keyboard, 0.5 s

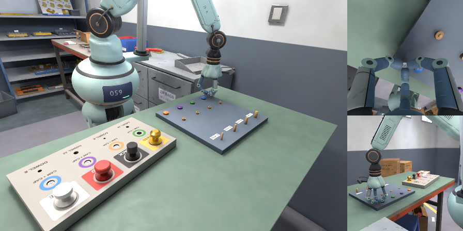R 187 350 881, 1 100 0, -69 0 -73, 9, tips 0 -13 133, 11 6 133, -10 6 133. Base. Camera 383, 2 47 88, 100 -4 0

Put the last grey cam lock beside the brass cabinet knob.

> a52 r27 s66 x9 thumb 0 2 -1 index -3 -2 -2 middle 3 -2 -2
